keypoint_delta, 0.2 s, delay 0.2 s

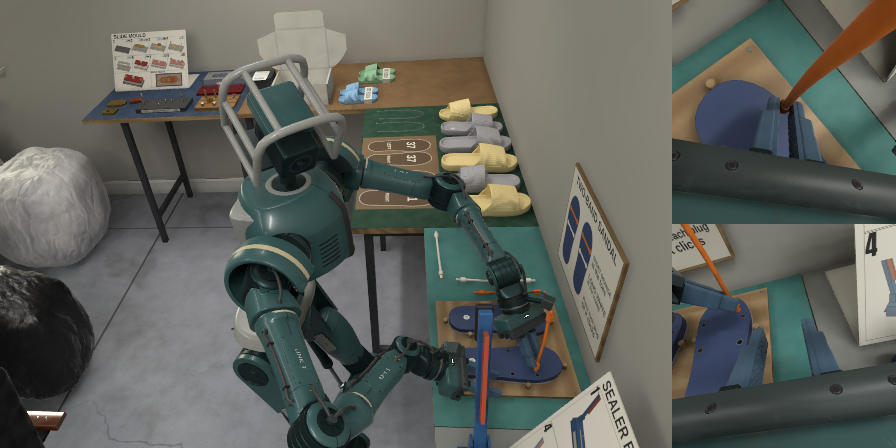R 247 990 725, 91 41 -10, -11 0 -99, 36. L 357 1012 798, 28 80 -53, -84 -6 -53, 11. Base. Camera 1088, -5 60 80, 100 9 0

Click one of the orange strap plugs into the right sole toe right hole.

R500500500 L499507497512498505495495491 B500500500
